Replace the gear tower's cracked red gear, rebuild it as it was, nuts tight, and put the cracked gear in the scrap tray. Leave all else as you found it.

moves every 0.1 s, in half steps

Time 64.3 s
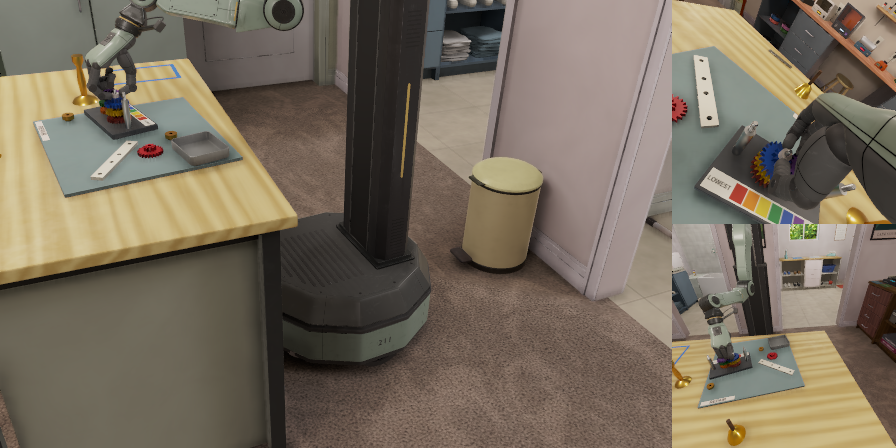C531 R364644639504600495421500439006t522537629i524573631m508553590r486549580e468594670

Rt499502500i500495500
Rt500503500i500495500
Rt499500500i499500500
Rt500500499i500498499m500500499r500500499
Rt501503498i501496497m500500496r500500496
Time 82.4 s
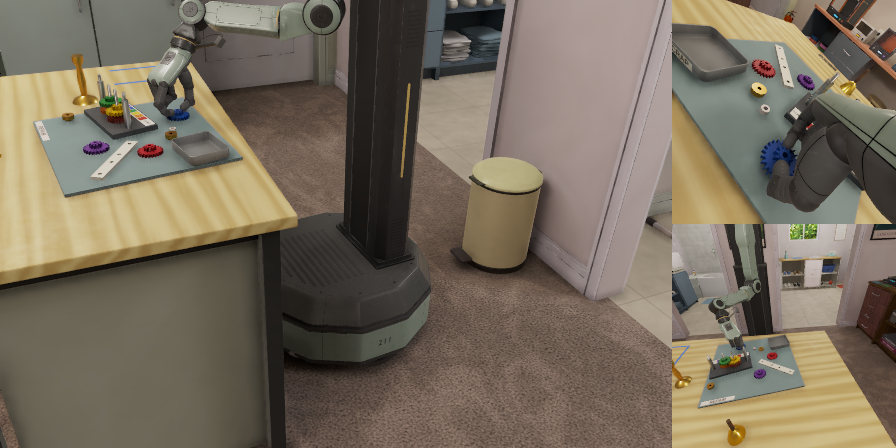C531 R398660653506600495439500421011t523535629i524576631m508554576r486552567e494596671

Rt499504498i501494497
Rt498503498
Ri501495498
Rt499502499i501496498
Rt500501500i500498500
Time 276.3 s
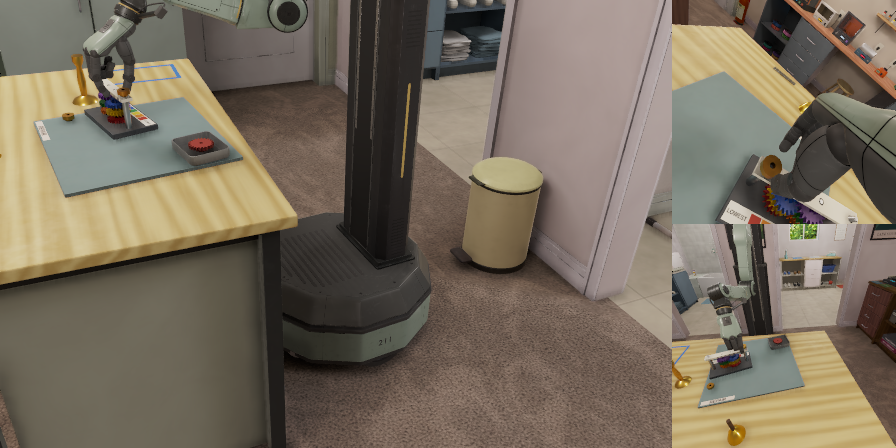C531 R370633626504600495421500439023t512524649i520580650m508553589r487548580e471594667

R517500463t511508500i500502500
R508500467t510511499
R530500505t506513499i500501500
R558500543t502508499
R537500542t498499500
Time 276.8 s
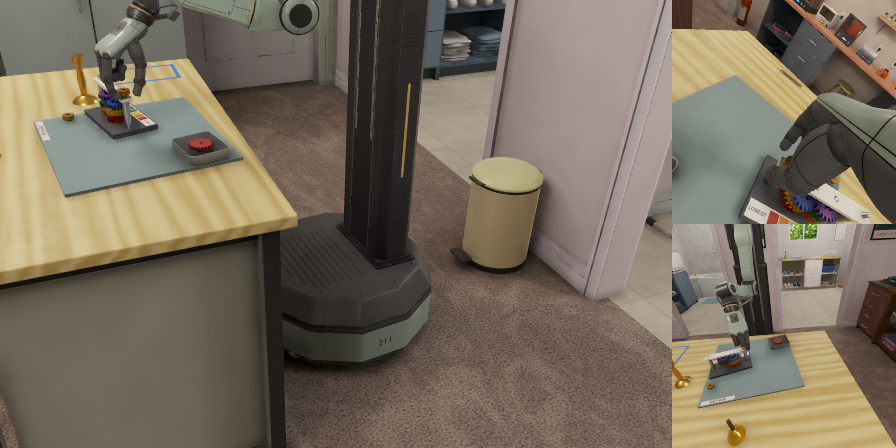C531 R379633624504600494421500439014t524534648i520582650m508553590r487548580e480596669

R495500520t496496500
R469502518
R469502531t498497500i499497499
R482502542
R490500535t499499500i499491498
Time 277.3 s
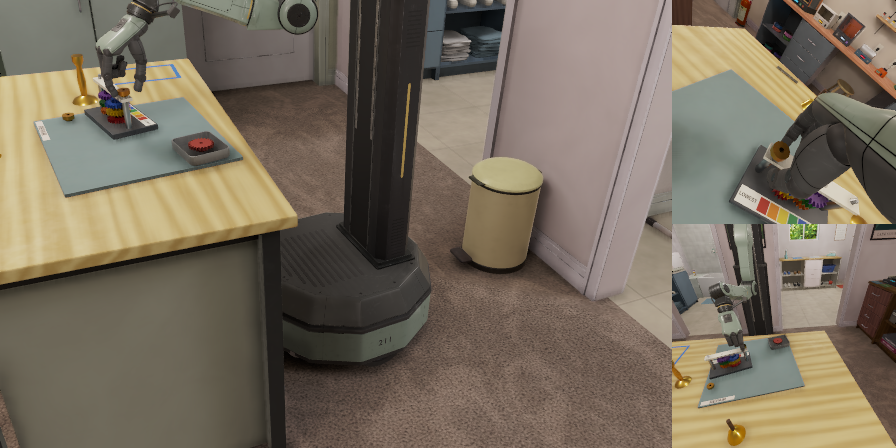C531 R375633630504600494421499439021t520530648i520589651m508553590r487548580e477595669

R467498494i500489498
R444500457i500490499
R465500459i500497500
R505502478i499502501
R528498479t503505500i499504501
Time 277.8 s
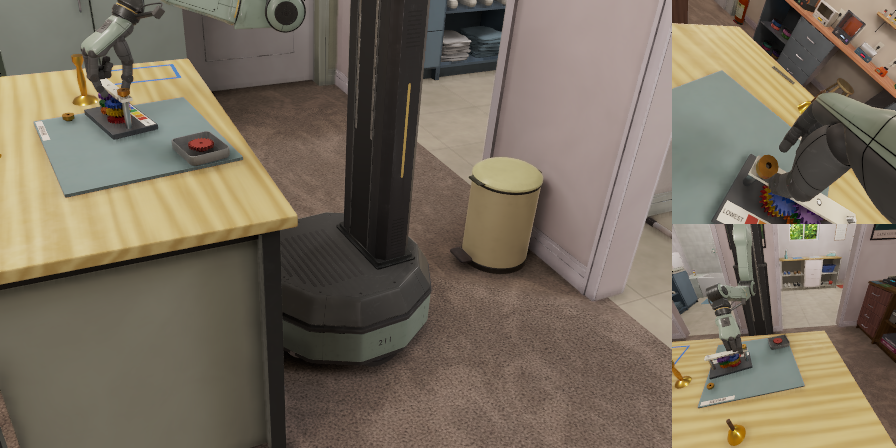C531 R368633627504600495421500439021t515525649i520579649m508552589r487548580e470594667

R530500472t507506500
R517502463t510508500
R508500465t510511500
R530500505t506513499
R558500543t502509499
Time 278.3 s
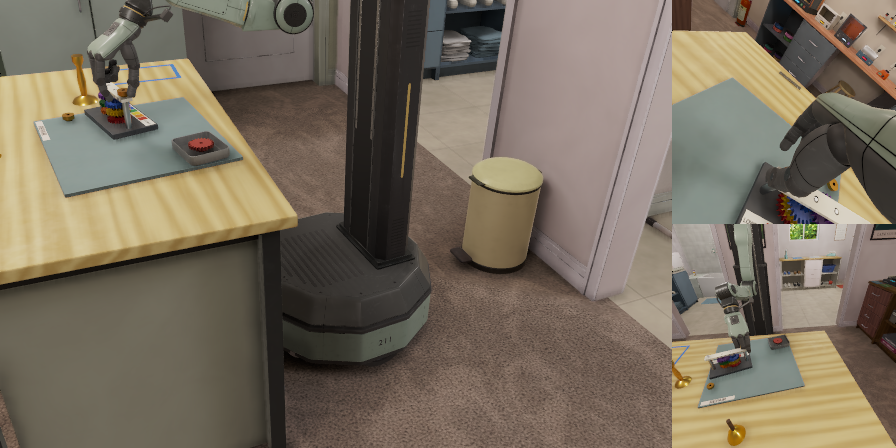C531 R375633621504600495421500439016t523532649i520582650m508553590r487548580e475595667

R537500542t498500500
R495498522t497496500
R472502519t496495500
R469502531t498497500i499496499
R482502542
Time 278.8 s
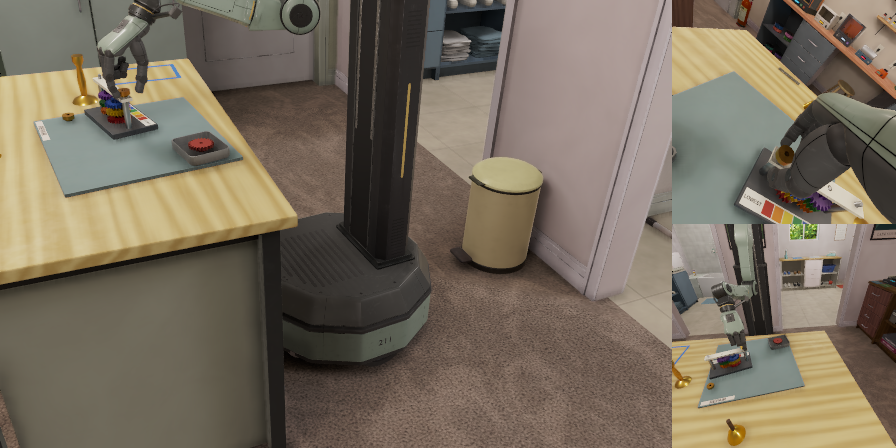C531 R376633628504600494421499439021t520530649i520589651m508553590r487548580e477595669

R492498535i500491498
R470498495i501490498
R444500457i501491498
R464502457i500498500
R505502478i500502501
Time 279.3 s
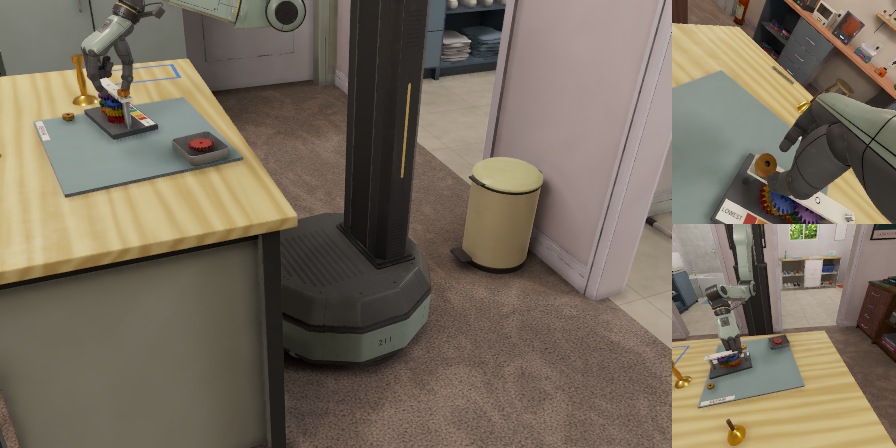C531 R367633627504600494421500439020t518526649i520579649m508552589r487548580e469594667

R528498481
R530500472t507506500
R519502460t510508500i499501500
R510500465t510511499
R530500505t506513498
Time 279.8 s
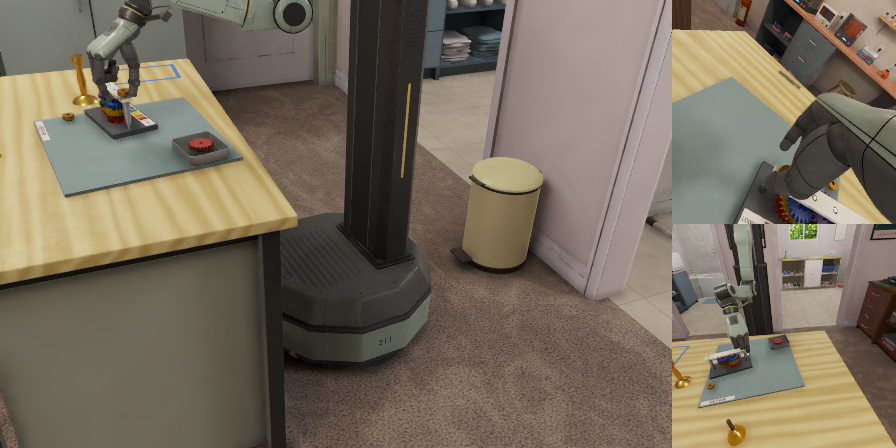C531 R373633620504600494421500439020t521528649i520582650m508552589r487548580e473594666

R557500545t503508498
R537498542t498499500
R497498521t496496501
R472502519i500497499
R469502531
